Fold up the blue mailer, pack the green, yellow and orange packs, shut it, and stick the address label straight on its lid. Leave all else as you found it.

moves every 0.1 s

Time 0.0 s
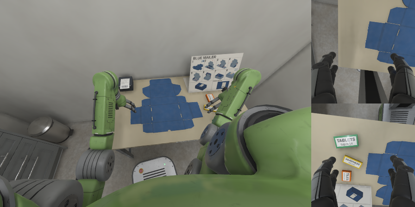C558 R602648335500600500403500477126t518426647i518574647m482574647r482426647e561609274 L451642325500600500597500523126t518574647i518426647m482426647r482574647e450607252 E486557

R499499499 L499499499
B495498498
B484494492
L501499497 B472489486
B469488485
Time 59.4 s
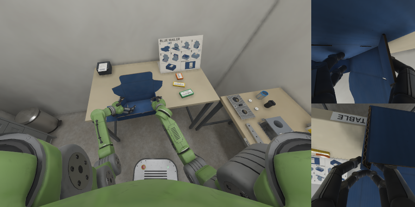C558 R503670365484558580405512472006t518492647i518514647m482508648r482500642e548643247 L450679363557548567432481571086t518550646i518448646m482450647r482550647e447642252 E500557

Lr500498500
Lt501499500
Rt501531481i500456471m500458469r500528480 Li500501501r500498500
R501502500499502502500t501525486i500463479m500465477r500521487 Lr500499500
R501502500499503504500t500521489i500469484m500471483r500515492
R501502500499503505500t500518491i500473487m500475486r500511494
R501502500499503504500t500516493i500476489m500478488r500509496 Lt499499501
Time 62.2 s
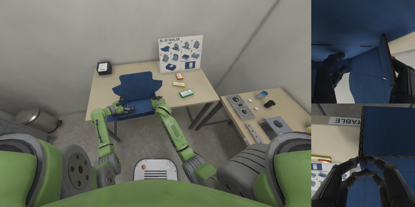C558 R503670365485562577403505477008t518490648i518514648m482510648r482500641e547642250 L450679363557549566432482572086t519550646i518448646m482450647r482549646e447642253 E500557

R500503499503500500500 L501510499497501502500r500497501
R500502500502500501500 L501511499497501502500
L501511499497500502500t500498500r500499501
L501510498498500502500i500500501
R500502500 L501510498t500499500r500501500
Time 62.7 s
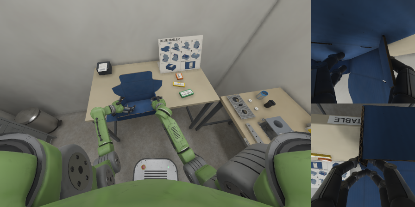C558 R503670365484559579403505477008t518490648i518514648m482509648r482500642e548643248 L450680363557553563432486572086t518549647i518448646m482450647r482548647e446642254 E500557

L501510498500501502500i500500501r500501500
Lt500499500r500502500
L501510498500500502500
Lt499500500r500502499
Li500501501
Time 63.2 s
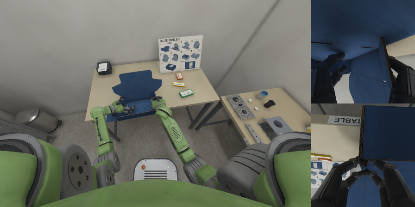C558 R503670365484559579403505477008t518490648i518514648m482509648r482500642e548643248 L450680363557553562433487573086t518551647i518448646m482450647r482550647e446642255 E500557

hold
Lt500499500
Rt500516493i500479491m500480490r500507498 Lt501499500
R501503500t500522488i500470484m500471482r500515492
R501504500t500525487i500467482m500468480r500518490
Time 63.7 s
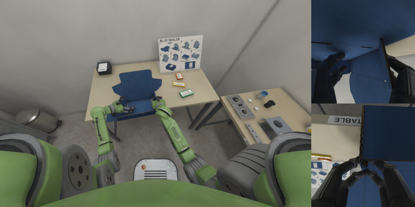C558 R503670365484559579403505477006t518491648i518513648m482509648r482501642e548643248 L450680363558553562433487573087t518551647i518448646m482450647r482551646e446642255 E500557

R500504500499500500500 Lr500499500
R500505500 Lr500499501
R500506500498500499500
R500507500497500499500 Li500501502
R500508500
